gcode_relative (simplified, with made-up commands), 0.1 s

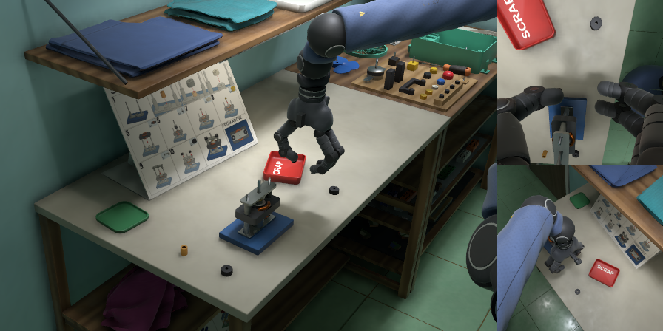R 375 -704 126, 0 -1 -100, -79 61 -1, 45, tips 0 -34 158, 15 33 160, -15 33 160. Base. Camera 592 629 904, -5 -86 -50, -100 4 3

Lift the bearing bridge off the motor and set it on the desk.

G91 G1 X16.9 Y15.3 Z6.3 A0.0 B0.0 C0.0 S44.3
